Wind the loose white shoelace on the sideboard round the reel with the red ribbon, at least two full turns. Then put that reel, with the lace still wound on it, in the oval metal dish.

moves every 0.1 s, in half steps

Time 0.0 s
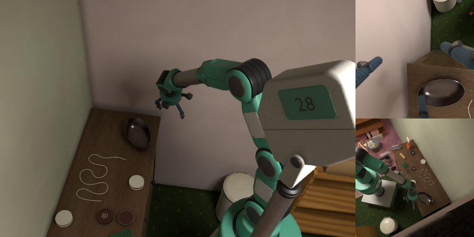C548 R523842577516592537559521422128e573695472

R500500500500500500496
R489504486499498502500
R471514465499494506490
R452524440499492511500
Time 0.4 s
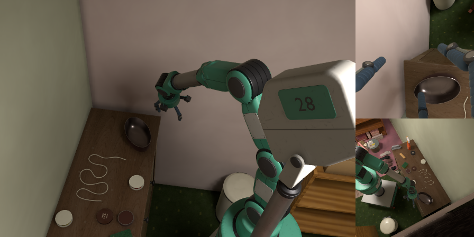C548 R519844573513592537560522423118e573694471

R438532424498490513495
R431536414496488513500
R428538412495486515494
R430536413494486517500
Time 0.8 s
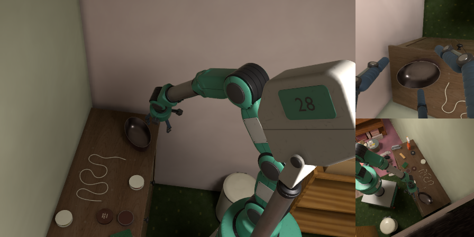C548 R505851555501593536564526428106e570694465

R430538413492486516495
R430538413490486515500
R428538412490486515494
R428538412490486515500
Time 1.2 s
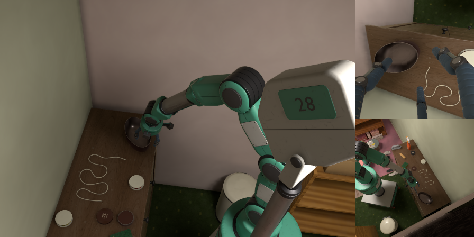C548 R490859538489595530568529433095e566695461

R428538412490488515495
R428538412488488514500
R428540412489486513494
R428540412488486510500
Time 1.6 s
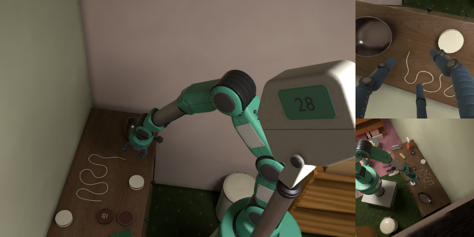C548 R475867520479595523571531437084e559697459

R428540412486486506494
R427540414486488502500
R426540416487488496495
R427538414488488492500
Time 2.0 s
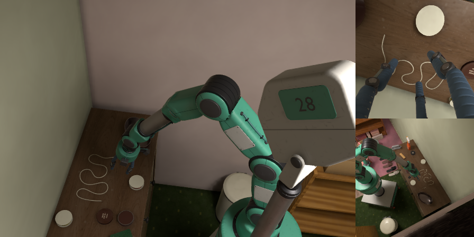C548 R460875503479597513577525441072e548702457

R426538416488488487495
R426540416488490485500
R426540416488490483494
R430544418490490484500
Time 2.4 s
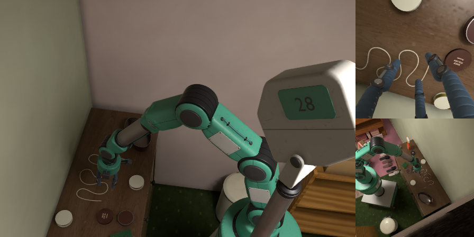C548 R445883486490599505583512445061e532711454

R434550422490490484500
R447554440492490485497
R465552462495492488500
R485536481496496494500
